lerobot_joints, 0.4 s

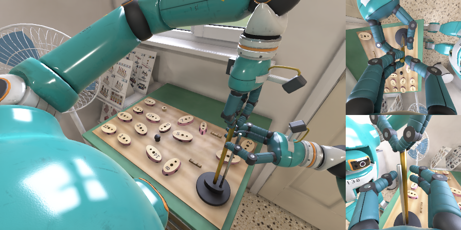R joints 61 48 -30 95 146 -77 14, 409 -36 271, -47 88 0, 88 47 -1, 26, tips 0 -22 146, 12 21 147, -12 21 146. L joints 128 39 -67 98 -70 99 -91, 406 -29 333, 1 -1 -100, -100 3 -1, 0, tips 0 11 145, 12 -6 146, -12 -5 145. Torso joints 412. Base. Camera 118 -119 564, 55 55 -63, 71 -71 -1
{"right_j1.pos": 61.0, "right_j2.pos": 48.1, "right_j3.pos": -30.2, "right_j4.pos": 95.1, "right_j5.pos": 145.6, "right_j6.pos": -76.5, "right_j7.pos": 14.4, "right_grip.pos": 21, "right_thumb_x.pos": 0.0, "right_thumb_y.pos": -22.0, "right_thumb_z.pos": 145.6, "right_index_x.pos": 11.5, "right_index_y.pos": 21.0, "right_index_z.pos": 146.8, "right_middle_x.pos": -11.5, "right_middle_y.pos": 20.9, "right_middle_z.pos": 146.4, "left_j1.pos": 127.8, "left_j2.pos": 38.9, "left_j3.pos": -66.9, "left_j4.pos": 98.1, "left_j5.pos": -70.0, "left_j6.pos": 99.2, "left_j7.pos": -91.2, "left_grip.pos": 0, "left_thumb_x.pos": 0.0, "left_thumb_y.pos": 11.1, "left_thumb_z.pos": 144.9, "left_index_x.pos": 11.5, "left_index_y.pos": -6.3, "left_index_z.pos": 145.7, "left_middle_x.pos": -11.5, "left_middle_y.pos": -4.6, "left_middle_z.pos": 145.4, "t1.pos": 412.0, "forward.pos": 0.0, "left.pos": 0.0, "turn_left.pos": 0.0}

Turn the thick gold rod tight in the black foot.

{"right_j1.pos": 61.0, "right_j2.pos": 48.1, "right_j3.pos": -30.1, "right_j4.pos": 95.1, "right_j5.pos": 145.6, "right_j6.pos": -76.5, "right_j7.pos": 14.4, "right_grip.pos": 21, "right_thumb_x.pos": 0.0, "right_thumb_y.pos": -21.5, "right_thumb_z.pos": 145.6, "right_index_x.pos": 11.5, "right_index_y.pos": 20.7, "right_index_z.pos": 146.7, "right_middle_x.pos": -11.5, "right_middle_y.pos": 20.2, "right_middle_z.pos": 146.4, "left_j1.pos": 126.7, "left_j2.pos": 38.3, "left_j3.pos": -65.3, "left_j4.pos": 97.7, "left_j5.pos": -70.9, "left_j6.pos": 100.6, "left_j7.pos": -143.5, "left_grip.pos": 0, "left_thumb_x.pos": 0.0, "left_thumb_y.pos": 7.2, "left_thumb_z.pos": 143.3, "left_index_x.pos": 11.5, "left_index_y.pos": -3.7, "left_index_z.pos": 144.7, "left_middle_x.pos": -11.5, "left_middle_y.pos": -3.6, "left_middle_z.pos": 144.9, "t1.pos": 412.0, "forward.pos": 0.1, "left.pos": 0.0, "turn_left.pos": 0.0}
